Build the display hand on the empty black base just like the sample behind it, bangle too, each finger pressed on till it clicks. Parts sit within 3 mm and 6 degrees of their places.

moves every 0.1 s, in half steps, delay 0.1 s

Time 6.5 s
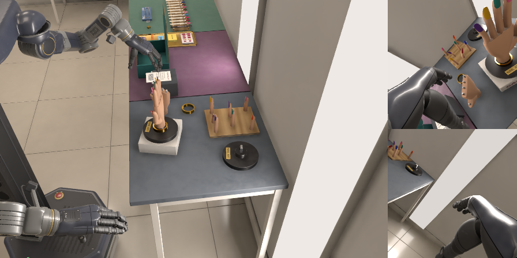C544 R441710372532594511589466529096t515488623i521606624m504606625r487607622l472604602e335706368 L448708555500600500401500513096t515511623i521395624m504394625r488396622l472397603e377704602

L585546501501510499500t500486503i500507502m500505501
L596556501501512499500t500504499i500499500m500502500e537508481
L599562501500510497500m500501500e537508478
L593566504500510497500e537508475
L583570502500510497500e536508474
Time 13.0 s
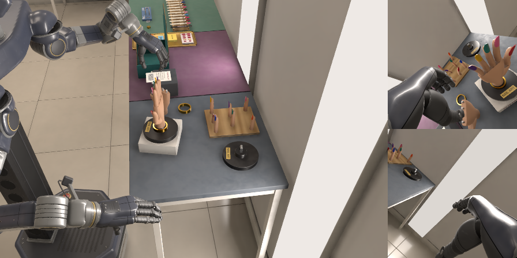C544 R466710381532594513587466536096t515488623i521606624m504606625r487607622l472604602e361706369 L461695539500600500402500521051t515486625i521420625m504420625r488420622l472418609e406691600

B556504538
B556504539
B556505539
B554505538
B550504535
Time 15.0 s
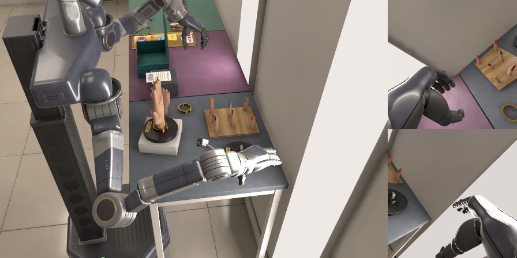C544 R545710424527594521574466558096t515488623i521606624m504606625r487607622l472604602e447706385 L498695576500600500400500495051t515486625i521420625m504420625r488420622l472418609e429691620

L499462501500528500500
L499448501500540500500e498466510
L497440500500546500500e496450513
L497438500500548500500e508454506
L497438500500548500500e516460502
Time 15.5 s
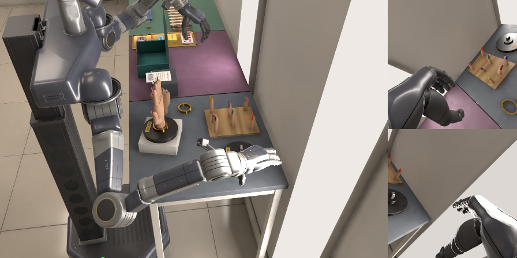C544 R546710424527594521574466558096t515488623i521606624m504606625r487607622l472604602e447706385 L498684576500600500403500524051t515486625i521420625m504420625r488420622l472418609e429684622

L499440499500548500500e513454502
L500442494500548500500e521452496
L502446490500548500500e523452495
Re503498500 L506452483500548500500e526450489
L512462472500550500500e528450486
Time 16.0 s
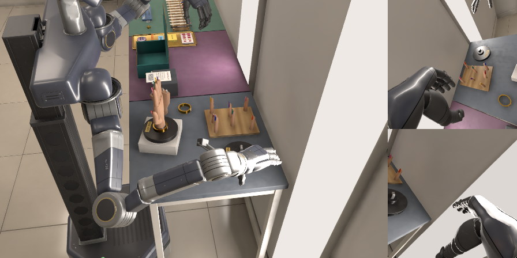C544 R546710424527594521574466558096t515488623i521606624m504606625r487607622l472604602e447706385 L498669575500600500421500561051t515486625i521420625m504420625r488420622l472418609e434671622

L522480451500550500500e544458476
L533500431500546500500e558480468
L539530417500532500500e565506464
L543554410500518500500e558522465
L542568411499508499500
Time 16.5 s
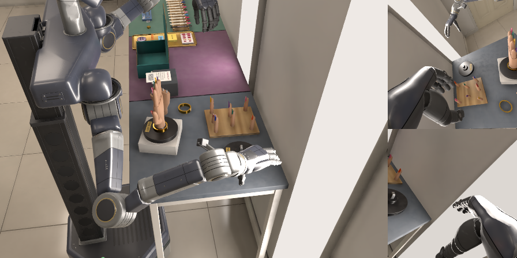C544 R546710424527594521574466558096t515488623i521606624m504606625r487607622l472604602e447706385 L505664562500600500455500589051t515486625i521420625m504420625r488420622l472418609e447663615

L541574413
L539576414
L541576413
L541576413
L541576413
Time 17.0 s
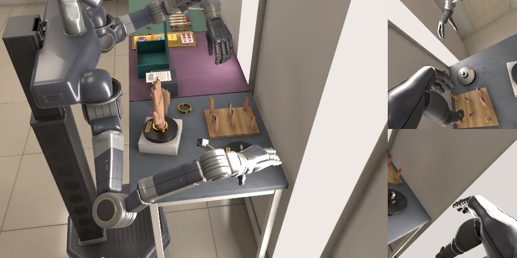C544 R546710424527594521574466558096t515488623i521606624m504606625r487607622l472604602e447706385 L518686535500600500460500592051t515486625i521420625m504420625r488420622l472418609e461672605

L542576414
L542578414
L541576416e538528435
L541576416e533522434
L539576420e529522432
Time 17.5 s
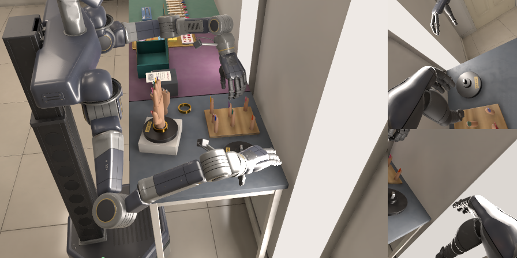C544 R546710424527594521574466558096t515488623i521606624m504606625r487607622l472604602e447706385 L530707511499600500460500592051t515486625i521420625m504420625r488420622l472418609e472681589

L536576425499500499500e525526431
L535576433e519528431
L530578440e514530434
L525578451e509528441
L520576463
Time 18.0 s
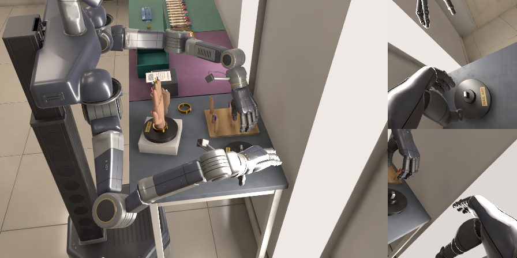C544 R546710424527594521574466558096t515488623i521606624m504606625r487607622l472604602e447706385 L540726492499600500461500592051t515486625i521420625m504420625r488420622l472418609e479687570

L513560479
L504542490
L499520499
L499504501
hold
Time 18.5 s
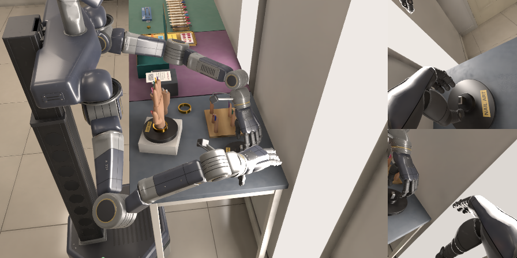C544 R546710424527594521574466558096t515488623i521606624m504606625r487607622l472604602e447706385 L544743485500600500460500592051t515486625i521420625m504420625r488420622l472418609e479693562

hold
hold
Le506480503
Le508462509
L497498503e510458507
Le508460503
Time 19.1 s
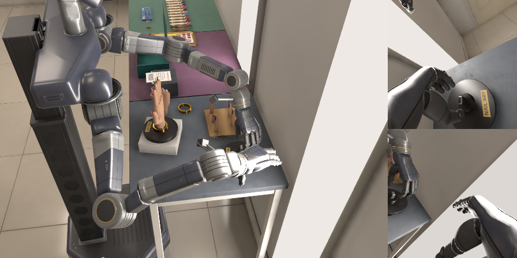C544 R546710424527594521574466558096t515488623i521606624m504606625r487607622l472604602e447706385 L544743485500600500460500592051t515486625i521420625m504420625r488420622l472418609e480689563

Le508456500
Le509460494
Le504462496
Le506458489
hold
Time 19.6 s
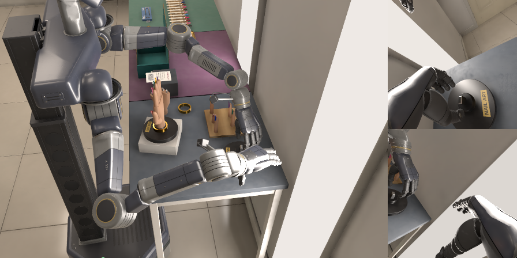C544 R546710424527594521574466558096t515488623i521606624m504606625r487607622l472604602e447706385 L544743485500600500460500592051t515486625i521420625m504420625r488420622l472418609e482677564

Le503486492
hold
hold
hold
hold
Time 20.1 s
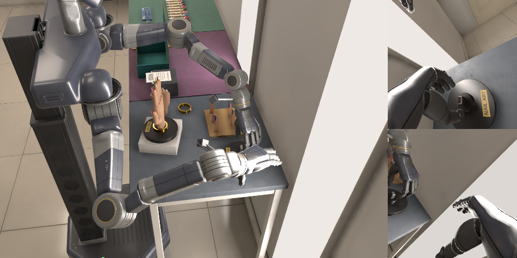C544 R546710424527594521574466558096t515488623i521606624m504606625r487607622l472604602e447706385 L544743485500600500460500592051t515486625i521420625m504420625r488420622l472418609e482673563

Le499514501
Le499530501
Le496538504
Le496542501
Le494544500
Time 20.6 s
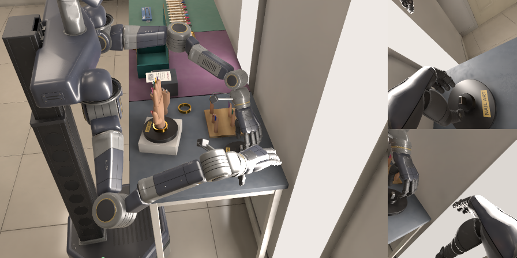C544 R546710424527594521574466558096t515488623i521606624m504606625r487607622l472604602e447706385 L544743485500600500460500592051t515486625i521420625m504420625r488420622l472418609e482678564

Le493546496
Le492546491
L497498500e490544487
Le490542484
Le489540486
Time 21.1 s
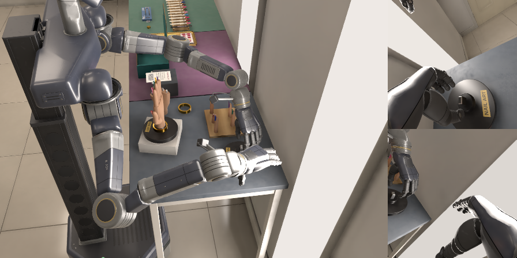C544 R546710424527594521574466558096t515488623i521606624m504606625r487607622l472604602e447706385 L544743485500600500460500592051t515486625i521420625m504420625r488420622l472418609e479690563

Le489540480
Le489538477
Le489536474
L497496503t500503500i500497500m500497500r500497500l500497500e489532474
L494484503t500512500i500489500m500489500r500488500l500490499e493516484
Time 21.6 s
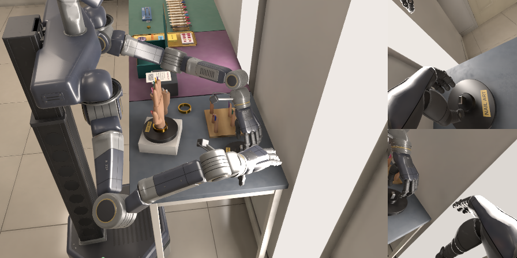C544 R546710424527594521574466558096t515488623i521606624m504606625r487607622l472604602e447706385 L544743485500600500460500592051t515486625i521420625m504420625r488420622l472418609e476701558

L491468508500498500500t500520500i500481500m500481500r500481500l500486497
L476450529500492500500t500518500i500485501m500482500r500482500l500487496
L457442556500484500500t500511499i500490500l500492497
L438454577500480500500l500495498
L428472590500476500500
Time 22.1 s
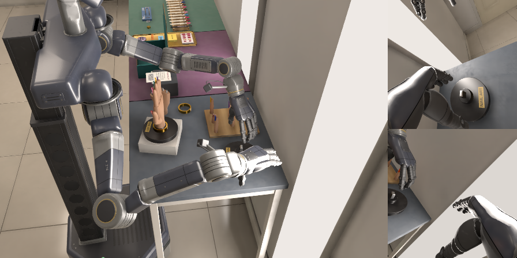C544 R546710424527594521574466558096t515488623i521606624m504606625r487607622l472604602e447706385 L539733491500600500455500589093t515507624i521400626m504399625r488398622l472401605e474704564

L422488595500474500500e441544580
L421498597501474501500e433546574
L420504598500474503500e424548563
L420506601500472503500
L420508601501472501500
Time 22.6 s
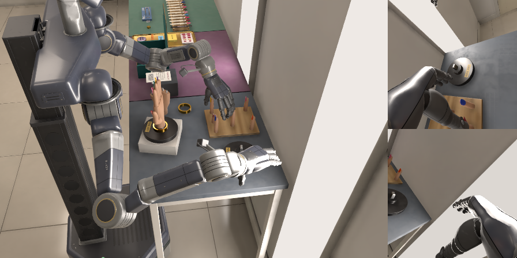C544 R546710424527594521574466558096t515488623i521606624m504606625r487607622l472604602e447706385 L519730516501600499435501576095t515508624i521398626m504398625r488397622l472399604e456718585

L420510598501474501500
L424516594500476503500
L427524591500476503500
L433536583501478501500e390548479
L440548573501480501500
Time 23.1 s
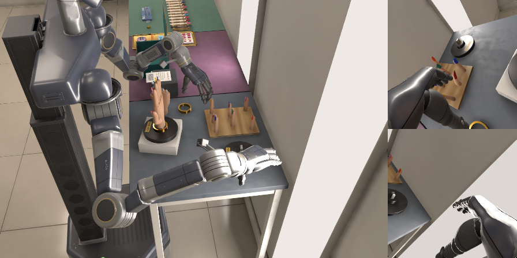C544 R546710424527594521574466558096t515488623i521606624m504606625r487607622l472604602e447706385 L499733542501600499418501557095t515508624i521398626m504398625r488397622l472399604e428732589

L453562557501486501500
L464572541500490503500
L479564524501494501500
L491546508
L497524503
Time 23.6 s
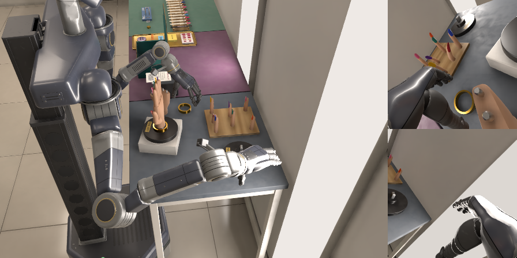C544 R546710424527594521574466558096t515488623i521606624m504606625r487607622l472604602e447706385 L487749556501600499411501545095t515508624i521398626m504398625r488397622l472399604e404744567

hold
hold
hold
L497500500
hold
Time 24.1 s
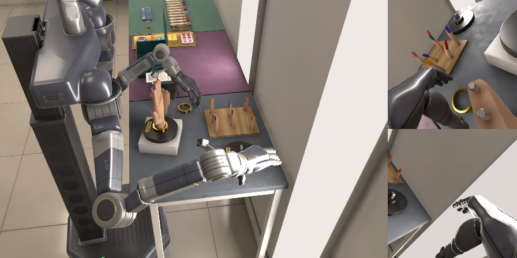C544 R546710424527594521574466558096t515488623i521606624m504606625r487607622l472604602e447706385 L487752556500600500411500545095t515508624i521398626m504398625r488397622l472399604e403745562

L499500501e497496517
Le491492539
Le487486558
Le485480571
Le485474579
